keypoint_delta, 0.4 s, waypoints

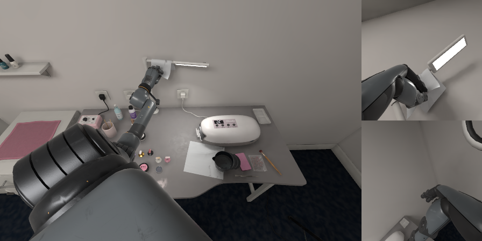R 604 270 98, -34 53 78, 90 -5 43, 96, tips 17 -13 122, 29 106 124, 6 107 125, -18 107 121. L -116 496 771, 27 40 87, -24 91 -34, 0, tips 17 -38 124, 24 -54 125, 6 -55 124, -13 -53 121. Camera 1603, 0 76 65, 100 0 0

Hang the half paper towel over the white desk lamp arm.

R500500500 L499502496497509497502490504t500504500i500495500m500496500r500493500
